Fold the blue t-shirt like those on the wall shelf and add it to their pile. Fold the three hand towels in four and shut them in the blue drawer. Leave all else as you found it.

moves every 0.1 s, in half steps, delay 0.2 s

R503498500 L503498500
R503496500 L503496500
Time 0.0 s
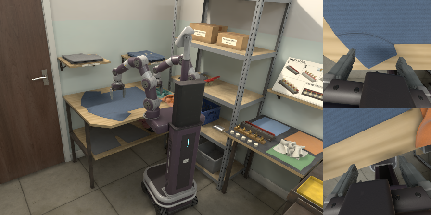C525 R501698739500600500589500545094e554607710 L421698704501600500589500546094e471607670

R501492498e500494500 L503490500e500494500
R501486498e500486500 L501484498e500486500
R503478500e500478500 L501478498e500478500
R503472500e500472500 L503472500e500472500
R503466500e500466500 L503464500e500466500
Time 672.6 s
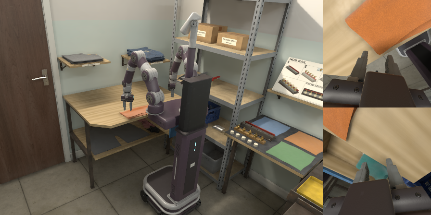C525 R542708763503600495518504598041e556594729 L444715686504600495600496494041e466597664

R522494531502536497500 L493504510499464502500
R522494531502536497500 L493506510499464502500
R521494530501536498500 L493506510500464503500
R521494530501536498503 L493504510500464503504
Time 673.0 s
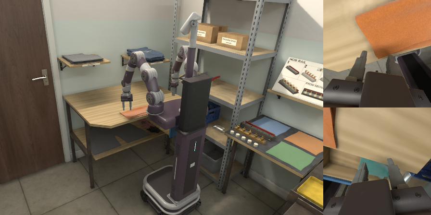C525 R546708770504600495543503590045e559596732 L442716688504600495598497521045e465599665

R521494530502534497500 L493504510499466502500
R522494531504534498500 L493504510499466502500
R521496530503536500500 L493504510499464502500
R522494528501534498500 L494504508499466502500
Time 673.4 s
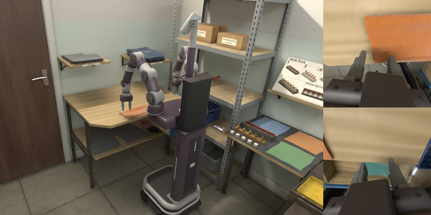C525 R551707776504600495565501576048e561597735 L441718691504600495589499546049e464601667

R513496517501522498500 L495502507502478501500
R505498503501508498503 L497500500502492501503
R501498498 L500498497
hold
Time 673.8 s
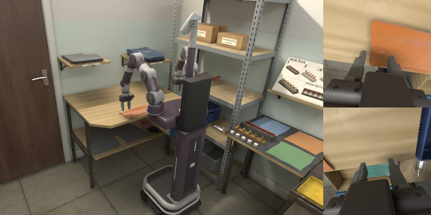C525 R554706781503600495579500562048e563598737 L439719693504600496578500563049e463602668

hold
hold
L502522497509500494500
L503542495517500490500
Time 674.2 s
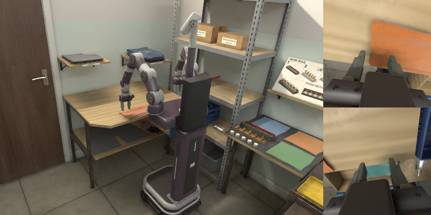C525 R554706781504600496579500562051e563598737 L439719692503600495578500562052e463602668

L500550493517500490500
L499544494515500493500
L500536497
L501526498504500498497
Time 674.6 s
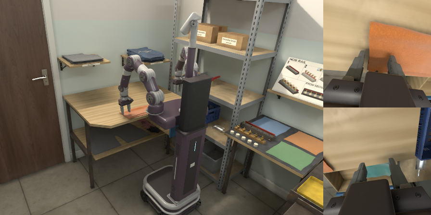C525 R554706781504600496579500562051e563598737 L440728692510599506578488562052e457608668

L503518500504500498500
L504510501504500498493
L506506502502500497500
L508506506503500495490
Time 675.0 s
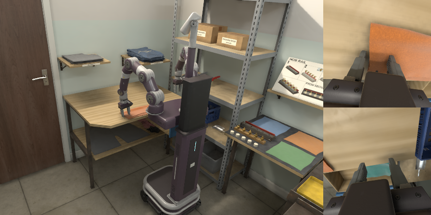C525 R554706781504600496579500562051e562598737 L440732692511599509578486562043e455611668

L510506507505500493490
L509504509505500493494
L511504508506500492500
L511504508509500491490
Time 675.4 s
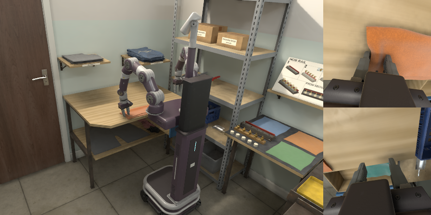C525 R554706781504600496579500562051e562598737 L441732692514598510577483561034e454611668

L511506508509502491500
L513506509507502490490
L510504510506500492490
Re500502500 L511504508506500492490e488506503
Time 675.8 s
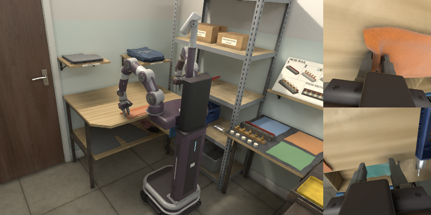C525 R554706781504600496579500562051e562598737 L442732693519597514576476560024e453612667

L508502506506500495493
L508502503505500496492
L506500502502500497500
L504500501501500498495
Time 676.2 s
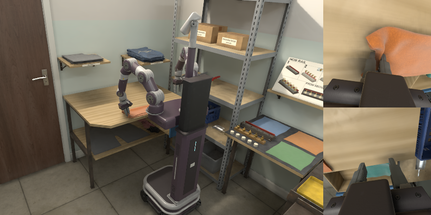C525 R554706781504600496579500562051e563598737 L443732695522596518575472559011e452612667

L503500500500500500495
L503500500500500500495
L504496501499500502495
L506492502497500505495
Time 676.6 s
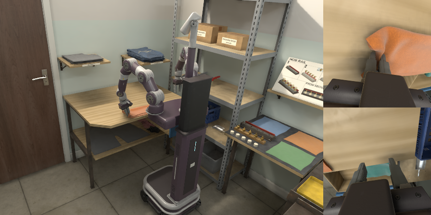C525 R554706781504600496579500562051e563598737 L444732695523596518575471559009e452612667

L511482505494500508500
L514472508491500513500
L516466509488500516500
L516466509488500513500
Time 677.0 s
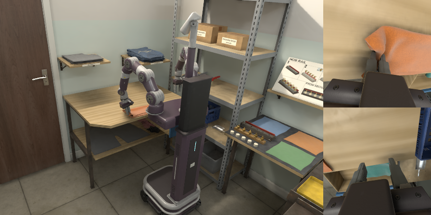C525 R554706781504600496579500562051e563598737 L445728696518597514576477560008e457608668

L510476507493500510500
hold
hold
hold
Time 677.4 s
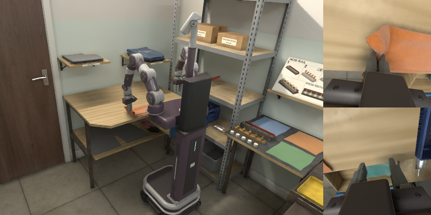C525 R554706781504600496579500562051e563598737 L448723698511599509578486561008e462604670

hold
L509488501497500500500
L517474507496500502500
L524458515495500507500
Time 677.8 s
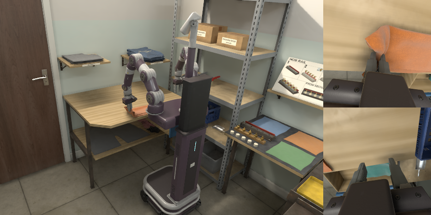C525 R554706781504600496579500562051e563598737 L448723698511599509578486561008e463603670

L529450521495500507500
L536446526494500508500
L539448528494500508500
L542450530496500509500
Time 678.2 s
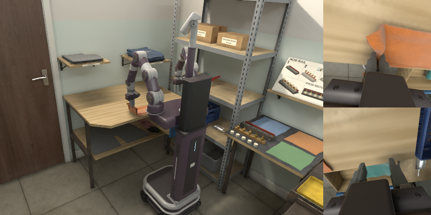C525 R554706781504600496579500562051e563598737 L455712704505600505578493562008e472597669

L546454533496500509500
L549462538495500511500
L553468540494500508500
L556476542494500508500
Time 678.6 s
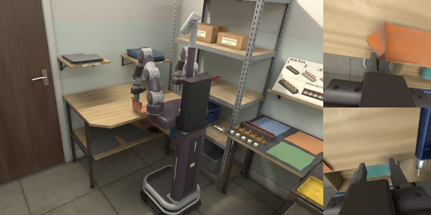C525 R554706781504600496579500562051e562598737 L463704711499600502578500562008e482592669

L556484542497500508500
L556496542497500508500
L556506542497500508500
L557514541496500509500
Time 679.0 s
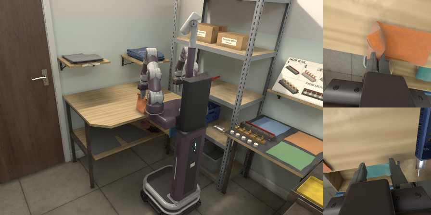C525 R554706781504600496579500562051e562598737 L475701720492600498578507562008e490593673

L555520540496502509500
L551526539497502508500
L548530537497500508500
L546534533498500506500
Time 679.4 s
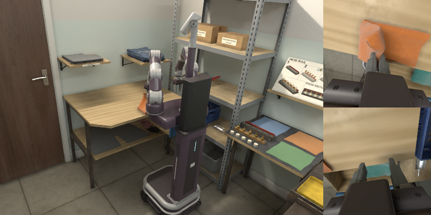C525 R554706781504600496579500562051e562598737 L486705729486599495578515561008e498599682

L542536530498500506500
L539536528498500506500
L536536528498500506500
L534536524498502506500
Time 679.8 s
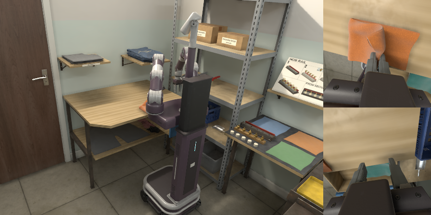C525 R554706781504600496579500562051e562598737 L495712737481598492577520561008e504608690

L533534523499502504500
L528530520499500504500
L524526517
L522526513499500502500
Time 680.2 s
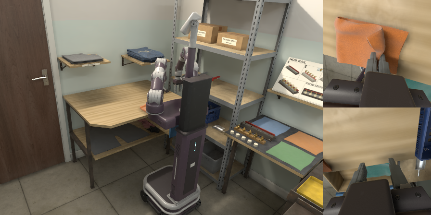C525 R554706781504600496579500562051e562598737 L502720742477597491576524560008e509617696

L522524513499500502500
L519520511499500502500
L513512507
L506506502
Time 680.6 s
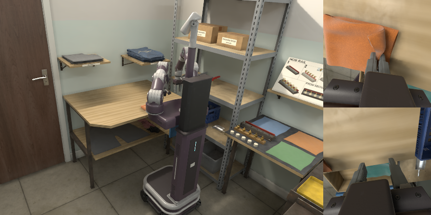C525 R554706781504600496579500562051e562598737 L507725746476597489576525560008e513624699

hold
hold
L500498497499500502500
hold
hold
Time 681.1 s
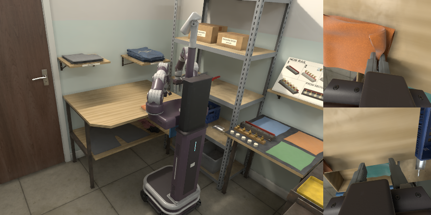C525 R554706781504600496579500562051e562598737 L507726746476597490576525560008e513625699

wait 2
L498498496
hold
L498498496
hold
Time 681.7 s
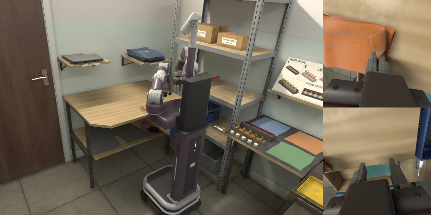C525 R554706781504600496579500562051e562598737 L507726746476596489576526560008e513625700

hold
hold
L502498501502500501510
L507498505503502500514
L509498504503502500500
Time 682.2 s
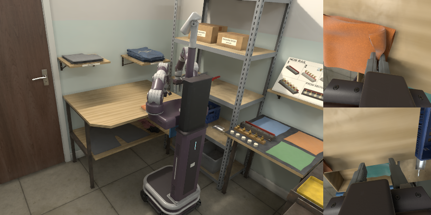C525 R554706781504600496579500562051e562598737 L507726746476596490576526560018e513625699

L509498504504500501511
L508498506504500501500
L507498505503500500509
L507498505504500498500
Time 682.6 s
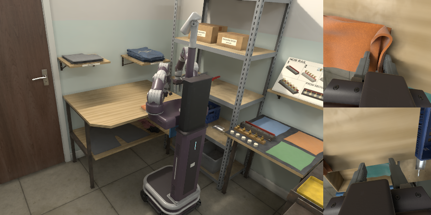C525 R554706781504600496579500562051e562598737 L509726748475597492576524560033e514626699

L510496507506502499503
L514494508507502497500
L517492510508500496500
L518488513510500497500
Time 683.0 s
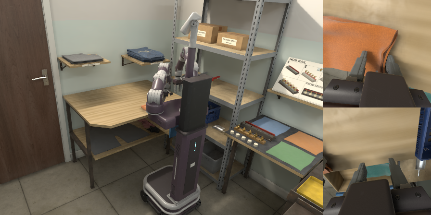C525 R554706781504600496579500562051e562598737 L511726750476597495577521560045e515626699

L516484512510502497500
L511472505508502496500
L504458501506500495500
L493448490505500493500
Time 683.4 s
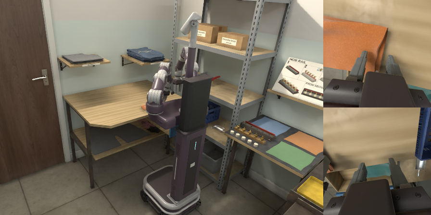C525 R554706782504600495579500562051e562598737 L515722753479598502578516561045e516623698

L480446480502500494500
L461448465499500494500
L446450452499498494500
L435450443499498494500
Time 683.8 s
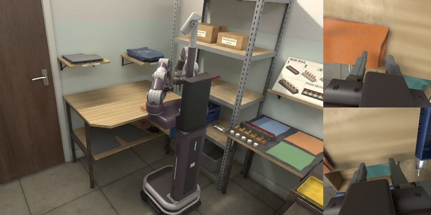C525 R554706781504600495579500562051e562598737 L511712749483598504578511561045e512612692

L433452440499500494500
L431454438497500493500
L432460437
L431474431498500496500
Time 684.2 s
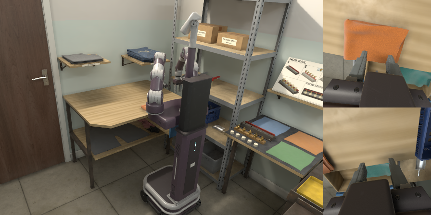C525 R554706781504600495579500562051e562598737 L497702737488599504579507561045e503599682

L432486427498500496500
L431494424498498496500
L431498424498498496500
L431500424498500496500
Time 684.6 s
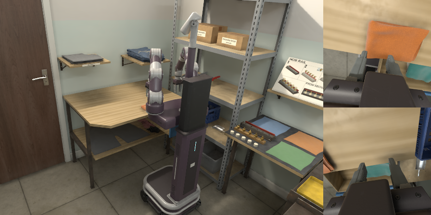C525 R554706781504600495579500562051e562598737 L484699723492600504579504562045e495592671

L433500422
L431500421500500497500
L431498421498500496500
L430498423
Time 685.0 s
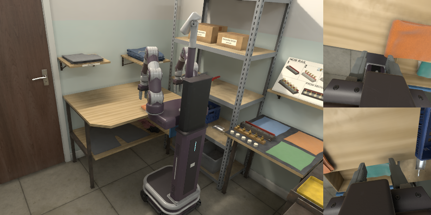C525 R554706781504600495579500562051e563598737 L470699707495600504579502562045e488588662

L431500424498500499500
L430500423
L427500423498500499500
L426500425
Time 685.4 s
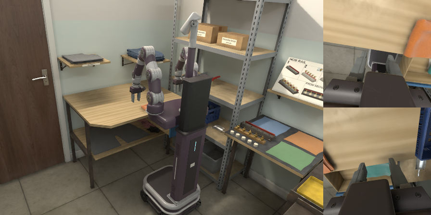C525 R554706781504600495579500562051e562598737 L456698691498600504579500561045e482586654

L426500425
L426498425
L426498425
L426498425
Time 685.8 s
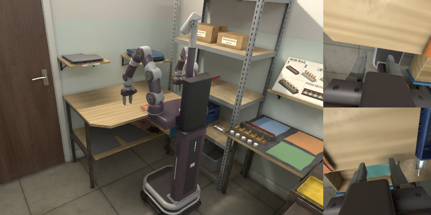C525 R554706781504600495579500562051e562598737 L441699676499600504579498562045e475586647

L431500428
L455500453
hold
L498498496
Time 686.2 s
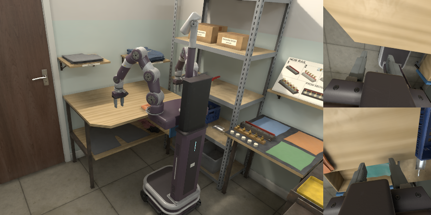C525 R554706781504600496579500562051e563598737 L428699663499600504579498562045e469587642

hold
R503500495500500500492
R514504480501500498500
R530510462502500497481
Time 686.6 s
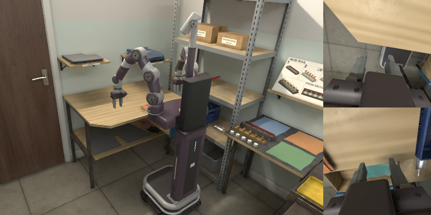C525 R554706781504600496579500562043e563598737 L427698663498600503579500562045e469587642

R547518440503500495500
R558524426505500493488
R563526419506500492500
R563526419504500491494
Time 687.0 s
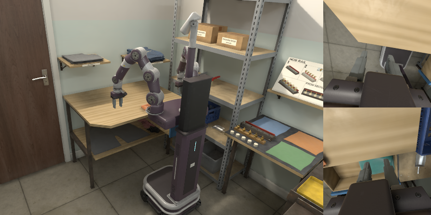C525 R563710770507600498578496562018e566595733 L427698663498600503579500562045e469587642

R558530426504500491500
R553538432503500490500
R546544439501500488500
R541548446500502490500
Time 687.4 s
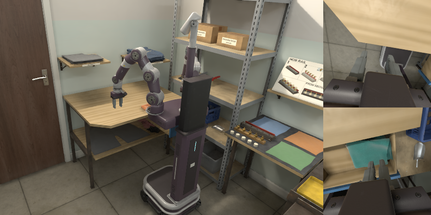C525 R575717755513599501578489562012e570595730 L427698663498600503579500562045e469587642

R540550447500502490500
R540550450501500488500
R539550452503500490500
R535548454501502491500
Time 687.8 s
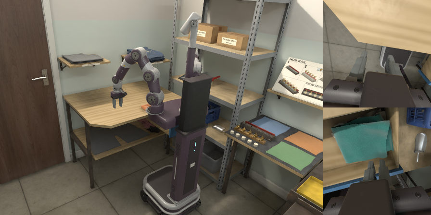C525 R583728744520598501577484561012e572604726 L427698663498600503579500562045e469587642

R528546464
R521542478501500496500
R514542483e505542493 Le498500499
R512540487e506538499 L500500500e500498500
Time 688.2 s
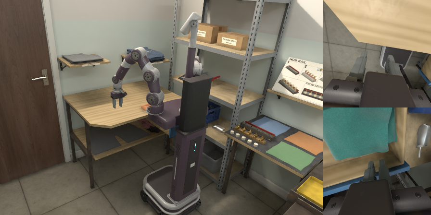C525 R589738737524597501577480561012e575615721 L427698662498600503579500562045e469587642

R512532487e508532503
R512524487e508522496 Le503500500
R512514484e509514494
R513506482
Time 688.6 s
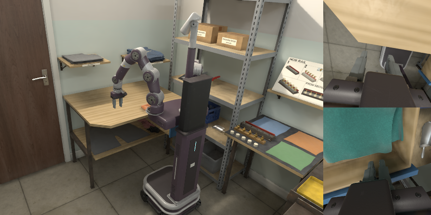C525 R592746734524597501577480561012e577621721 L427699663498600503579500562045e469587642

R514502480
R516500482
R516500482498500499500
R513500482e507500500
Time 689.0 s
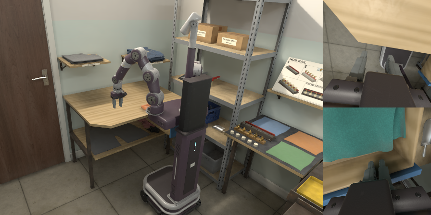C525 R594747730524597502577480561012e579622718 L427699663498600503579500562045e469587642

R513498482e507498500
R512498484498500499500e507498497
R509498487e504500498
R507498490e504500501
